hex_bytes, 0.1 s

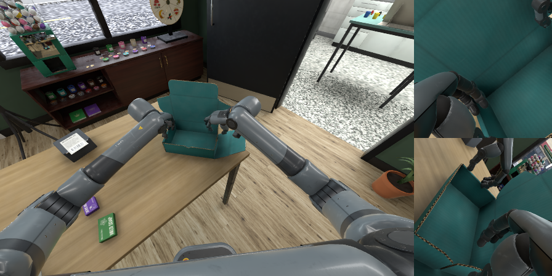R 50 529 489, 6 97 24, -91 -4 41, 51, tips 18 20 124, 26 75 125, 6 99 124, -15 77 121. L -185 543 489, -1 100 -6, -21 -6 -98, 44, tips 17 -16 123, 26 -77 124, 6 -76 124, -15 -78 121. Base. Head -6 50. Camera 641, 0 77 64, 100 0 0

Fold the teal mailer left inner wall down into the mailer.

7E97DD7E27957CC96674F8008008008008008008007EC807800800800800800800800800800742800800800800800800800800800800800800800800800800800
